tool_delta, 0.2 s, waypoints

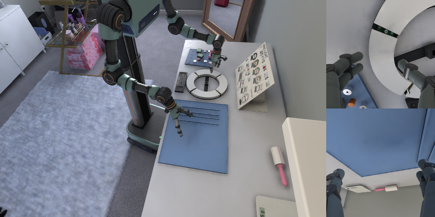R 54 984 684, 49 83 -25, 46 0 89, 126, tips 0 -75 146, 12 74 147, -12 74 147. L 313 1050 1245, -1 100 2, -62 1 -79, 62, tips 0 40 145, 12 -39 146, -12 -39 146. Base. Camera 1121, -6 77 64, 100 8 0

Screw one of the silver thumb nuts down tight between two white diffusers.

R500500500t500500500i500500500m500500500 L491490478501500540501t500500500 B500500500
